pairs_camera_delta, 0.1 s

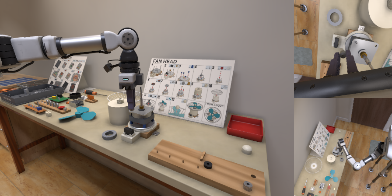R -56 24 579, 3 95 33, 13 -33 94, 16. Base. Camera 1140, -3 -95 -32

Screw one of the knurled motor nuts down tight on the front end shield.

position x=-3 y=-12 z=+23 rotation rx=-0.1 ry=-3.8 rz=-1.3 grip=-16 | base forward=+0 left=+0 turn_left=+0.0
